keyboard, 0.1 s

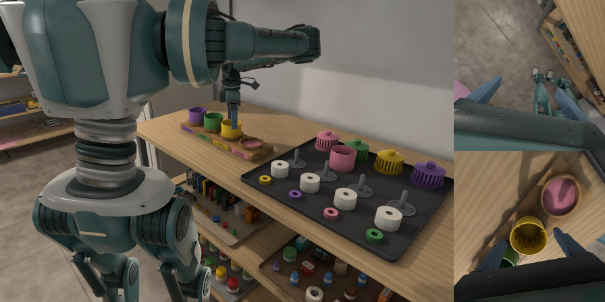R 12 405 1052, 1 100 0, 12 0 -99, 95. L -510 245 976, 0 100 0, 99 0 -17, 110. Base. Camera 502, -1 45 89, 100 2 0

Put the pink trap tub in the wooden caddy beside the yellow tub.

R> d14 r10 s8
